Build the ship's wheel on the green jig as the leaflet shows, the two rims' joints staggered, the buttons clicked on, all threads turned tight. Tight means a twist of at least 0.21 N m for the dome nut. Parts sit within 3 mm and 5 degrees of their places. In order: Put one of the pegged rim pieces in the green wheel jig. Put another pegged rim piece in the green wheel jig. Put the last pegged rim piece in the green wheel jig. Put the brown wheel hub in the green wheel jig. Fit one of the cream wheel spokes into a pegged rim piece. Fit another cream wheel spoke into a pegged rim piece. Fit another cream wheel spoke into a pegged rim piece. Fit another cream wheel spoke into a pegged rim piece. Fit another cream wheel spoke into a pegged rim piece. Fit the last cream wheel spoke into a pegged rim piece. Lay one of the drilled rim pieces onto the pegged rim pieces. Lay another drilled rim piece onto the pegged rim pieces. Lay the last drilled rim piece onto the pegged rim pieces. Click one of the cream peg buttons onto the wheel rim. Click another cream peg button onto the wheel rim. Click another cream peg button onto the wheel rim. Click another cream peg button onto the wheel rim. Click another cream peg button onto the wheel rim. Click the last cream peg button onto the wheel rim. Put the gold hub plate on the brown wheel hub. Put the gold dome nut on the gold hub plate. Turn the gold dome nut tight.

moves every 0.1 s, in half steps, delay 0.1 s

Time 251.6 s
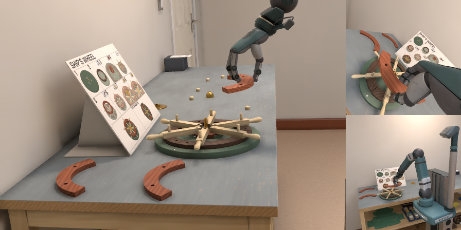C515 R545561570500600498400500499029t515522624i523566626m506566625e646458578

B519500503
B510500502
B503500494
B500500478
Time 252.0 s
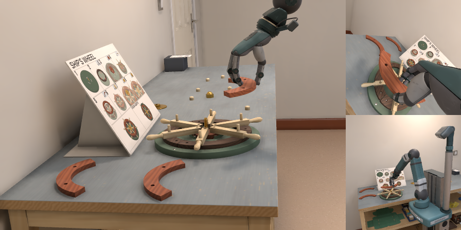C515 R544561560500600498400500498029t515522624i523566626m506566625e645458569

R500500502 B499500461
R500500500 B500500453
B500500458
B500500474
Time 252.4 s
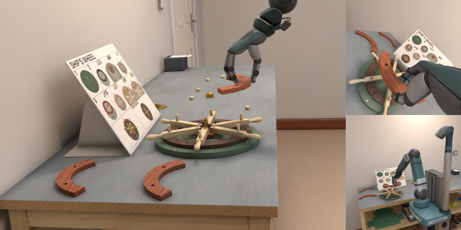C515 R543561575499600498400500509029t515522624i523566626m506566625e643458572

hold
hold
R499504496 B500500500
R498524478500496500500
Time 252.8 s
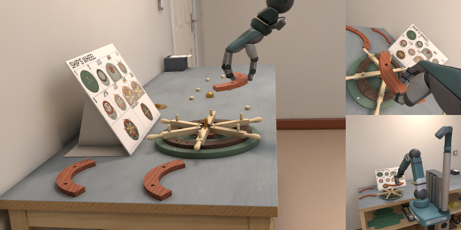C515 R542561578499600498401500512029t515522624i523566626m506566625e643458572

R497550457498492500500
R498566443498490500500
R497568439499490502500
R497558447499490502500
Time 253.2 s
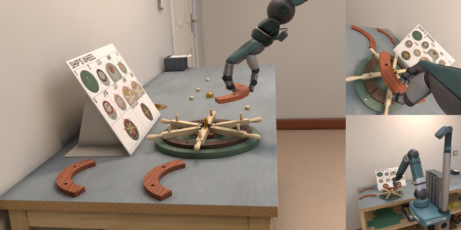C515 R542570571499600497400500508029t515522624i523566626m506566625e637460571

R497544457499492502500
R499528471498496500500
R499516482498498500500
R499508488
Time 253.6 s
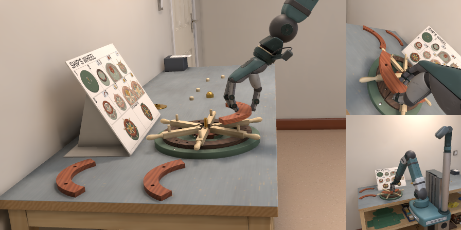C515 R541580562499600496400499502029t515522624i523566626m506566625e630463569

R500506492
hold
hold
hold
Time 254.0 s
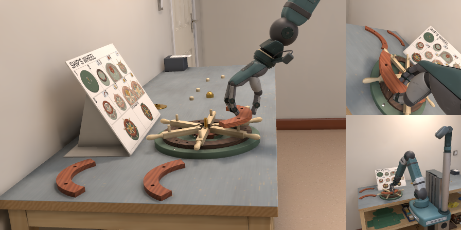C515 R541582561498600496400498502029t515522624i523566626m506566625e629463568

Rt501523494i499488496
hold
hold
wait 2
R501498518502500500500
